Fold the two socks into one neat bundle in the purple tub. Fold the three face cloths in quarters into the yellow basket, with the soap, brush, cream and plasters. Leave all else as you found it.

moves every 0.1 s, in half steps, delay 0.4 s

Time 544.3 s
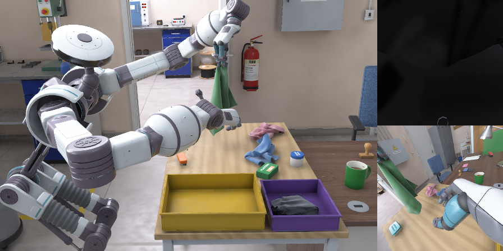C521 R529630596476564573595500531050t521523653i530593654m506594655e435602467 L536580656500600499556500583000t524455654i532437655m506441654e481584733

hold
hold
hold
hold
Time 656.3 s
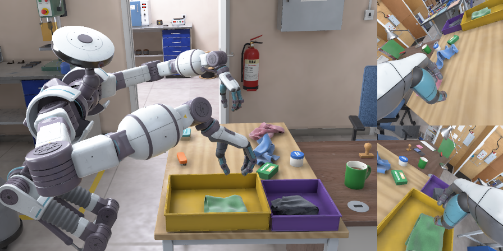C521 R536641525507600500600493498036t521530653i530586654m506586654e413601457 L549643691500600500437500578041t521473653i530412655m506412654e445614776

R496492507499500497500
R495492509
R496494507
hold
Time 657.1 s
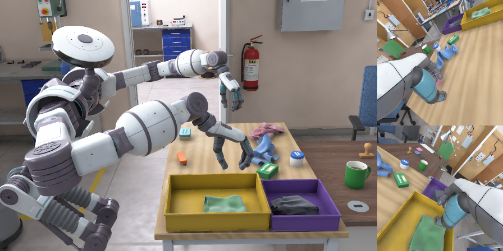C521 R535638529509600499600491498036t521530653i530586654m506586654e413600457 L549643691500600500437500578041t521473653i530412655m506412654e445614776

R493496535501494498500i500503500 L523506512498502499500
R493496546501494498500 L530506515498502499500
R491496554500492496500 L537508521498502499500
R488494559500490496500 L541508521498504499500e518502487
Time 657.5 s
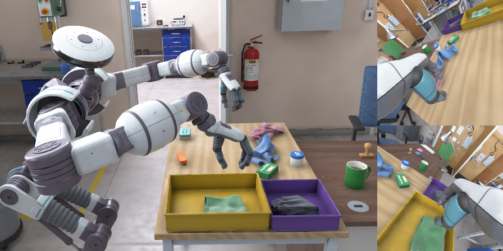C521 R534637531510600500600490500040t521527653i530588655m506589654e413599458 L551643692500600500438500578041t521473653i530412655m506412654e446615776

R488492563500490496500 L543510522498504499500e518500487
R487492565502490496500 L545508523497504496500
R488494563502490496500 L544510524
R488494563502490496500e522490509 L543508522499502497500
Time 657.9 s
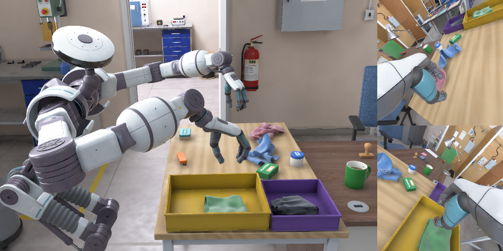C521 R532637543512599501599488505042t521527653i530589655m506589654e416598459 L558645696500600498440502580041t521473653i530412655m506412654e449616774

R488494563501490494500e525486513 L543510522498504499500
R488492563501490494500e525486513 L545508523
R488494563502490496500 L544510524499504497500
R486494563502490496500 L543508522499504497500
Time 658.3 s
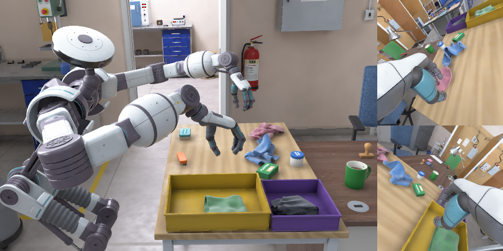C521 R530635556515599502598485512042t521527653i530589655m506589654e421597461 L567646700502600497442504581041t521473653i530412655m506412654e453617770

R489494557500490496500 L539508520499502497500
R491496549500492496500 L534506517499502497500
R492496538501494498500 L527504514
R494496529501494498500 L520502510
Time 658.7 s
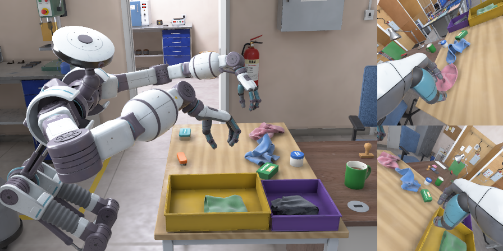C521 R527634569518598504596481519042t521527653i530589655m506589654e427595464 L576648705502600495444505583041t521473653i530412655m506412654e459618766

R496498516
Re500494500 L504500502500500500500
L500500500
hold
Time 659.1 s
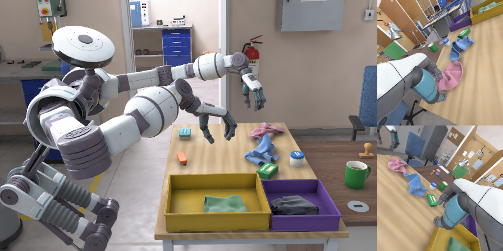C521 R526633576520598504595480523042t521527653i530589655m506589654e432594466 L581649707503600494445506583041t521473653i530412655m506412654e462619762

hold
L503500499500496500500
L506500496500490500500
R500498500 L510500494500486500500
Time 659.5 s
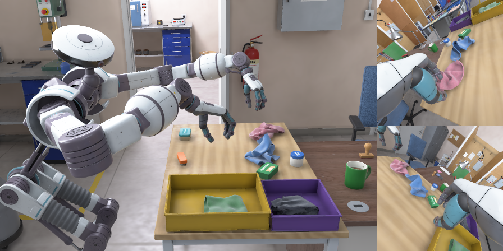C521 R525633576520598505595479523042t521527653i530589655m506589654e432593466 L581649707503600494445506583041t521473653i530412655m506412654e463618762

L510500494500484500500
L510502494500484500500
L512504495500484500500
L510504494500484500500
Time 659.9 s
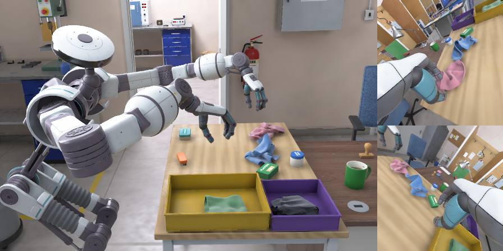C521 R525633576520598505595479523042t521527653i530589655m506589654e432593466 L583649707503600495440506580041t521473653i530412655m506412654e463618762

L510504494502484501500e499492502
L510504494503484499500e498490504
L510504494501484498500e498492504
L509506496500484500500
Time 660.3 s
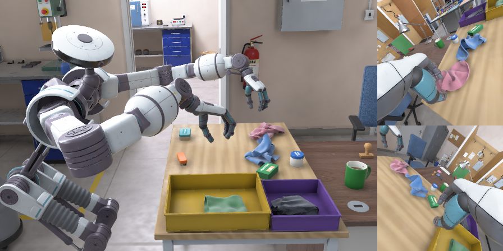C521 R526633576520598505595479523042t521527653i530589655m506589654e432593466 L585650706503600495431506572041t521473653i530412655m506412654e462618762

L509506496500484500500
L508506493500484500500
L507508495500484500500
L507508495502484501500
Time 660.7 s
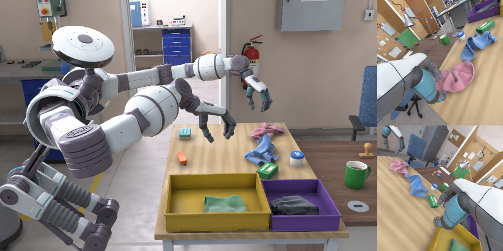C521 R525633576520598505595479523042t521527653i530589655m506589654e432593466 L587651705503600496423505563041t521473653i530412655m506412654e462616762

L507510495502486501500
L507508495500486500500
L506510496500486500500
L506510496500486500500
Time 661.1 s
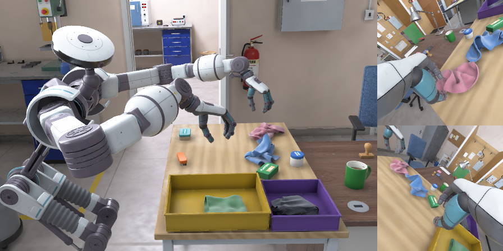C521 R525633576520598505595479523042t521527653i530589655m506589654e432593466 L589653703503600497416504554041t521473653i530412655m506412654e462616762

L506510496502486501500
L506510496502484501500
L505510496501486498500
L505510496501486498500
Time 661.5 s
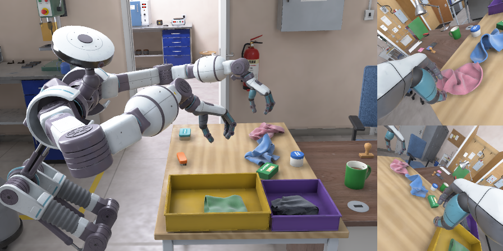C521 R526633576520598505595479523042t521527653i530589655m506589654e432593466 L590654703503600497411504546041t521473653i530412655m506412654e463616762

L505510498500486500500
L506510496500488500500
L506512496502488501500e505496496
L505512496502488501500e501492498
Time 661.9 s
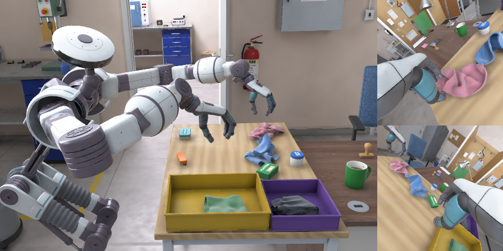C521 R525633576520598505595479523042t521527653i530589655m506589654e432593466 L591657702503600499407503536041t521473653i530412655m506412654e463616761

L504510497502488501500
L504510497500488500500
L504510497500490500500
L504512497500490500500
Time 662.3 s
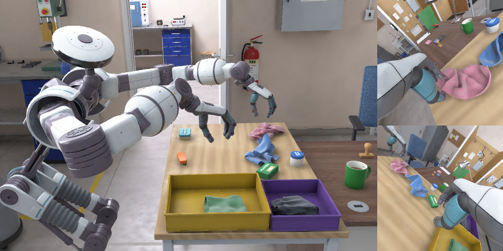C521 R526633576520598505595479523042t521527653i530589655m506589654e432593466 L592659701503600499404503527041t521473653i530412655m506412654e464616761

L504512497502490501500
L502512496
L502512496500496500500
L500512500
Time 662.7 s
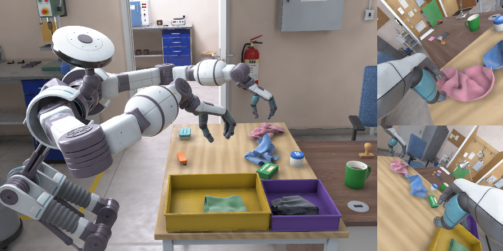C521 R526633576520598505595479523042t521527653i530589655m506589654e432593466 L593661701502600499402502521041t521473653i530412655m506412654e465616760

L502512501500496500500
L502512501
L501512498499496502500
L501512498
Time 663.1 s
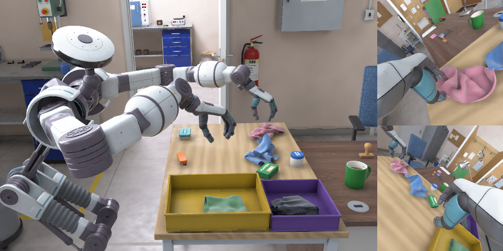C521 R526633576520598505595479523042t521527653i530589655m506589654e432593466 L593664700502600500401502517041t521473653i530412655m506412654e465617759

L503512499502498501500
L503512499502498501500
L501512498500496500500
L500512500
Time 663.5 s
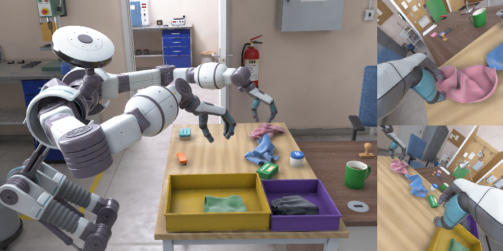C521 R526633576520598505595479523042t521527653i530589655m506589654e432593466 L593666700501600499401501515041t521473653i530412655m506412654e466618759

L500512500500498500500
L502512501500498500500
L501512498500496500500
hold
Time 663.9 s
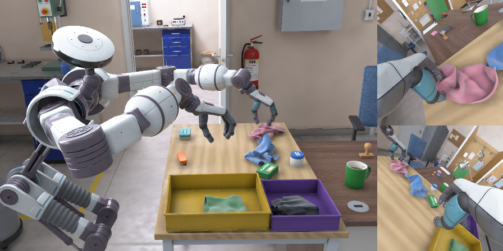C521 R526633576520598505595479523042t521527653i530589655m506589654e432593466 L594669700501600500401501513041t521473653i530412655m506412654e466619758

hold
hold
L500502500t500497500i500503500m500502500
L498504499t500495500i500506500m500505500
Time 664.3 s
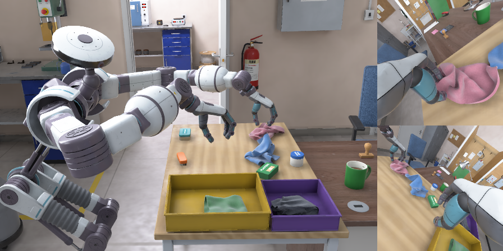C521 R526633576520598505595479523042t521527653i530589655m506589654e432593466 L594670700501600500401501511041t521473653i530412655m506412654e466620758

L496508498t500495500i500506500
L496508498t500496500i500506500m500505500
L496508498t500496500i500506500m500505500
L496504500t500496500i500506500m500505500
L494502499t500496500i500506500m500505500
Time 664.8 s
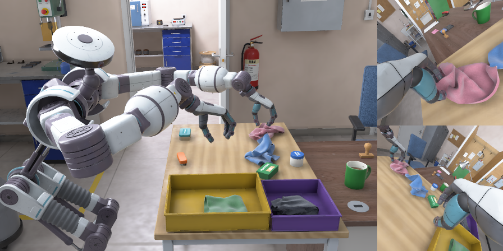C521 R526633576520598505595479523042t521527653i530589655m506589654e432593466 L593671700501600500401501511032t521468653i530417655m506416654e466620758

L494502499t500496500i500506500m500505500
L494502499t500496500i500507500m500505500
L494502499t500495500i500507500m500505500
L494502499t500495500i500507499m500505500e498492504
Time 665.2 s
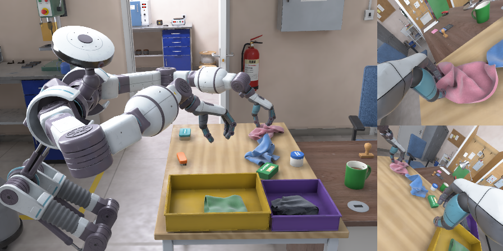C521 R526633576520598505595479523042t521527653i530589655m506589654e432593466 L592672699501600500401501511021t522464653i530423655m506421654e465620759

L494504499t500495500i500507499m500505500
L496502500t499495500i500506500m500505500
Lt499495500i500505500m500505500
Lt500494500i500505499m500505500
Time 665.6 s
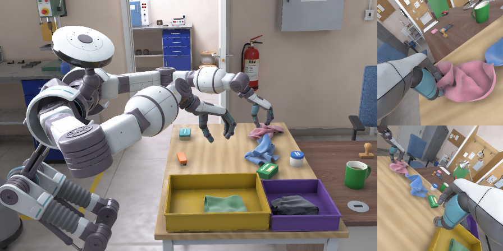C521 R526633576520598505595479523042t521527653i530589655m506589654e432593466 L591673699501600500401501511009t522459653i530432655m506427655e465620760

Lt500493500m500506500
Lt500497499m500506500
Lt500493498i499506498m500502499
Lt502481494i499513495m500506496
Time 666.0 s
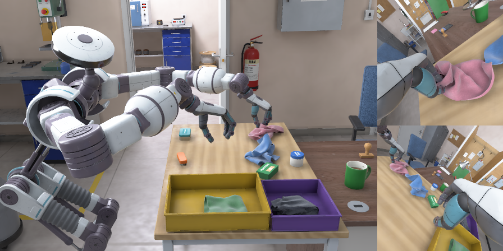C521 R526633576520598505595479523042t521527653i530589655m506589654e432593466 L591673699501600500401501511001t521456654i530435656m506433655e464620760

Lt503470489i498519492m501508494
Lt504465486i498523490m501511494
Li500523490
hold
Lt504467487
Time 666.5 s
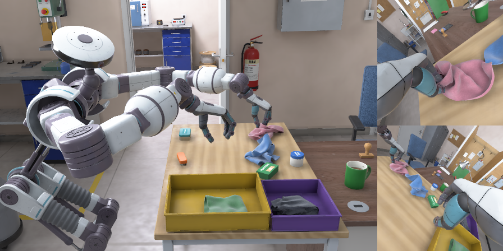C521 R526633576520598505595479523042t521527653i530589655m506589654e432593466 L591673699501600500401501511000t520455654i528435655m506436655e464620760

hold
hold
hold
hold
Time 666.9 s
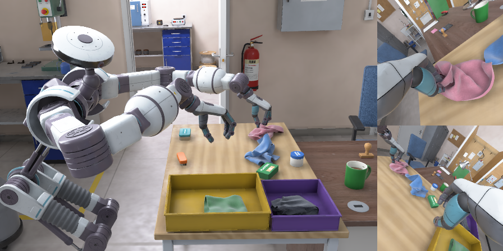C521 R526633576520598505595479523042t521527653i530589655m506589654e432593466 L591673699501600500401501511000t521454654i530436655m506437654e464620760

hold
hold
hold
hold
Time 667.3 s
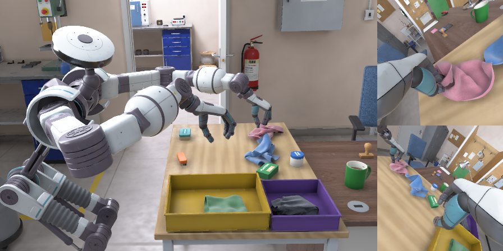C521 R526633576520598505595479523042t521527653i530589655m506589654e432593466 L591673699501600500401501511000t521454654i531436655m506437654e464620760

hold
hold
hold
hold
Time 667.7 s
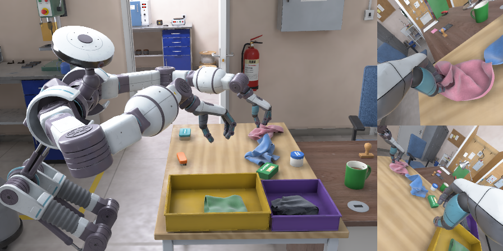C521 R526633576520598505595479523042t521527653i530589655m506589654e432593466 L591673699501600500401501511000t521454654i531436655m506437654e464620760

hold
L498496499
L498492499500498500500
L497488501500496500500
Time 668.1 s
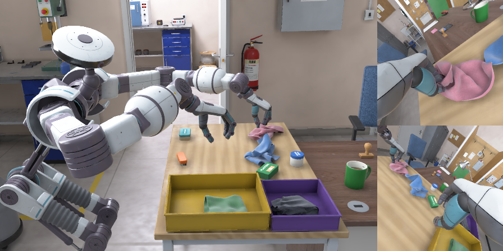C521 R526633576520598505595479523042t521527653i530589655m506589654e432593466 L591673699501600500401501511000t522454654i531436655m506437654e464620760

L497488501500496500500
L498488499500496500500
L498488499500496500500
L498488499500496500500
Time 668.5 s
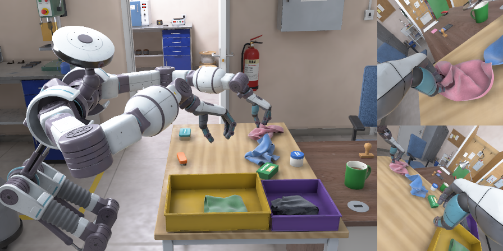C521 R526633576520598505595479523042t521527653i530589655m506589654e432593466 L590672699501600500400501509000t522454654i531436655m506437654e464619760

L497488501500496500500
L497488501501494498500
L497486501501494498500
L498486499
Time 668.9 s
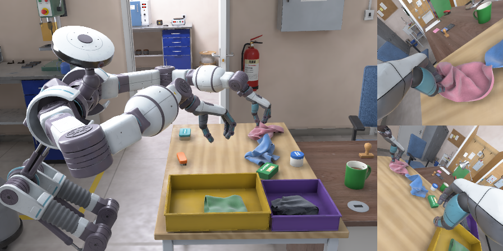C521 R526633576520598505595479523042t521527653i530589655m506589654e432593466 L590669699501600500400501507000t522454654i531436655m506437654e464618760

L498488499500496500500
L498490499500496500500
L497488501500496500500
L497488501500494500500
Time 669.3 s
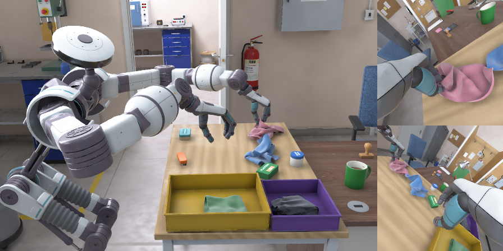C521 R525633576520598505595479523042t521527653i530589655m506589654e432593466 L589667699502600500400502503000t522454654i531436655m506437654e464617761

L497488501
L498490499500496500500
L497488501500494500500
L497488501
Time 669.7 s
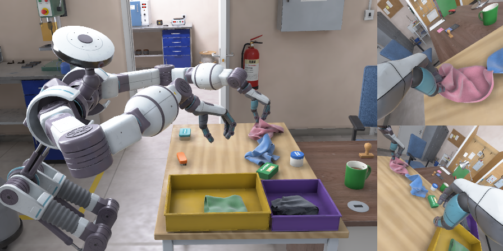C521 R526633576520598505595479523042t521527653i530589655m506589654e432593466 L589664699502600500400502500000t522454654i531436655m506437654e464617761

L498488499501496498500
L496488498501496498500
L496488498500494500500
L497488501500494500500
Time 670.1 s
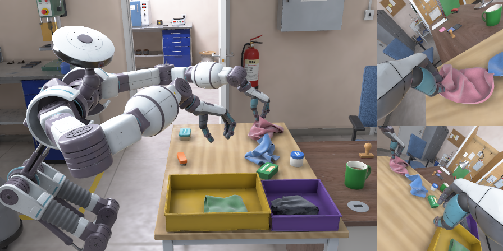C521 R526633576520598505595479523042t521527653i530589655m506589654e432593466 L588662699502600500400502497000t522454654i531436655m506437654e464616761

L498488499500494500500
L497488501e499486502
L496488500500496500500
L497488501500494500500
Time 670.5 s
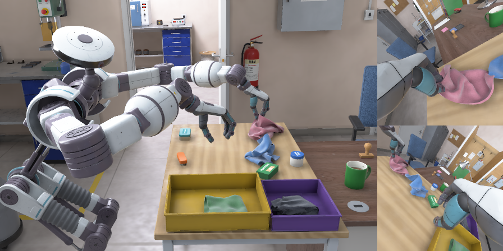C521 R525633576520598505595479523042t521527653i530589655m506589654e432593466 L588660699503600500400503494000t521454654i531436655m506437654e464615761

L498488499501494498500
L498488499501494498500
L496488498500494500500
L494486499500494500500
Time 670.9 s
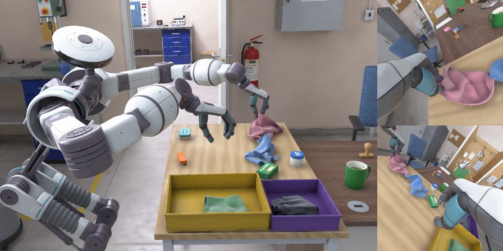C521 R525633576520598505595479523042t521527653i530589655m506589654e432594466 L587657699503600500401503490000t521454654i531436655m506437654e464613761

L494488499500494500500
L496490500501494498500
L498490499501494498500
L496488498500494500500
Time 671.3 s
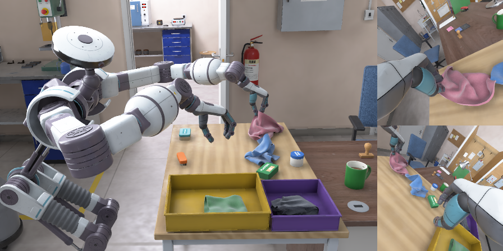C521 R526633576520598505595479523042t521527653i530589655m506589654e432594466 L586654699503600501401504485000t521454654i531436655m506437654e464612761

L496488498500494500500
L496488500500492500500
L496490500500492500500
L494488499500492500500
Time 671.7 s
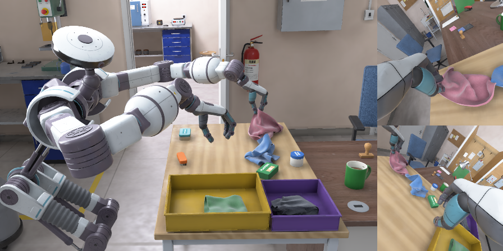C521 R526633576520598505595479523042t521527653i530589655m506589654e432594466 L586653699504600501402505482000t521454654i531436655m506437654e464611761

L495488497501492498500
L495488497501492498500
L494490499500492500500
L494490499502490501500
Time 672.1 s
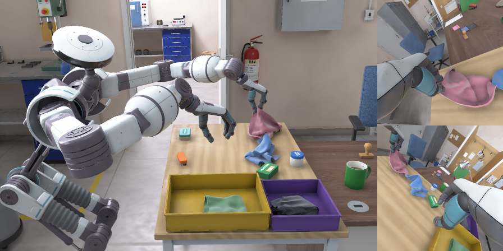C521 R526633576520598505595479523042t521527653i530589655m506589654e432594466 L585650699504600501403505476000t521454654i531436655m506437654e464610761

L494490499502490501500
L495490497500492500500
L495490497500492500500
L495490497500492500500
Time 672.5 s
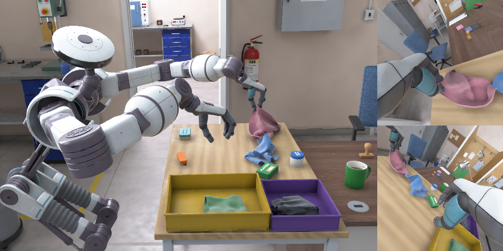C521 R526633576520598505595479523042t521527653i530589655m506589654e432594466 L583648699505600502405505470000t521454654i531436655m506437654e464610760

L493490496500492500500
L493490496500492500500
L495490497502490501500
L495490497502490501500e506486492
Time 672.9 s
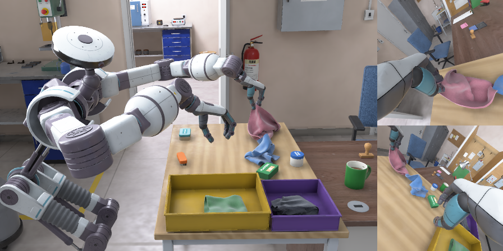C521 R525633576520598505595479523042t521527653i530589655m506589654e432594466 L582646698505600502407505464000t521453654i531436655m506437654e465609760

L495490497500492500500
L493488496500492500500
L492490498500492500500
L493490496500490500500
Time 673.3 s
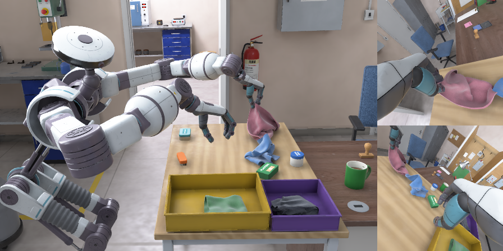C521 R525633576520598505595479523042t521527653i530589655m506589654e432593466 L581644698505600503409506459000t521453654i531436655m506437654e466607759

L495490497500490500500
L494490495502492501500
L493490496502492501500
L493492496500492500500
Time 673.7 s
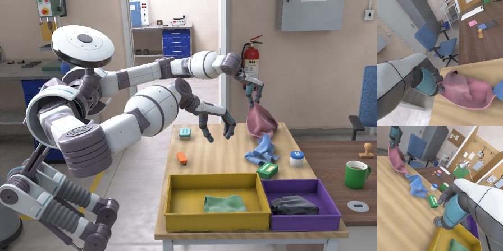C521 R525633576520598505595479523042t521527653i530589655m506589654e432593466 L580642697505600503411506454000t521453654i531436655m506437654e466606758

L494492495500490500500
L492490494500490500500
L492490494500490500500
L493490496500492500500
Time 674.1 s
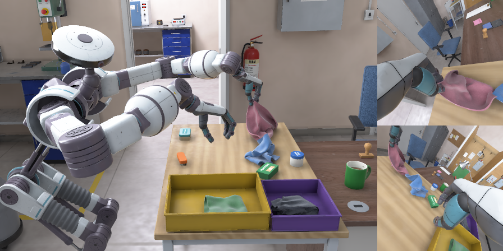C521 R526633576520598505595479523042t521527653i530589655m506589654e432593466 L578640696505600504415506448000t521453654i531436655m506437654e467605757

R500500500 L493492496502492501500
L493492496502490501500
L493492496500490500500
L494492495501492498500
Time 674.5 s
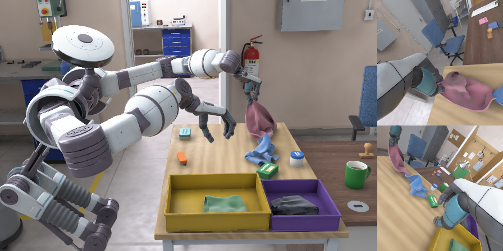C521 R526633576520598505595479523042t521527653i530589655m506589654e432593466 L577638695505600504419506442000t521453654i531436655m506437654e469604756

L492492494501492498500
L492492494502490501500
L492492494500490500500e506488492
L492492494500492500500
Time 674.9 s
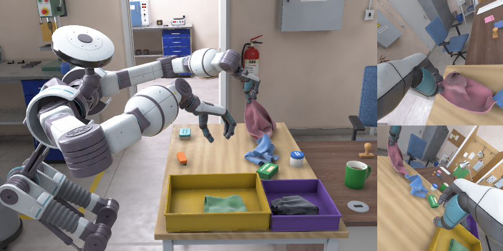C521 R526633576520598505595479523042t521527653i530589655m506589654e432593466 L575636694505600504422507437000t521453654i531436655m506437654e469603754

L491494495500490500500
L492492494500490500500
L492494494502490501500
L492494494502492501500
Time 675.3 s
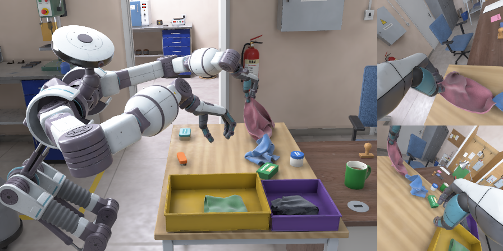C521 R526633576520598505595480523042t521527653i530589655m506589654e432594466 L574635693505600505427507433000t521453654i531436655m506436654e471602753

L492494494500492500500
L490494493500490500500
L490494493500490500500
L491494491500490500500
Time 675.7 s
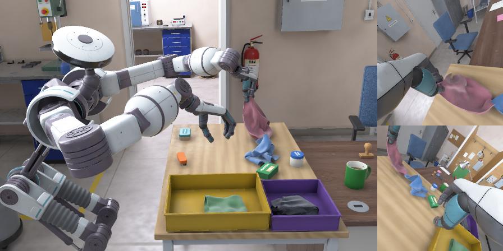C521 R526633576520598505595479523042t521527653i530589655m506589654e432594466 L572633692505600506431507428000t521453654i531436655m506436654e472601751

L493496492500490500500e504486493
L492496494502492501500e505480491
L490496493502492501500e505482491
L490496493500490500500e504488493
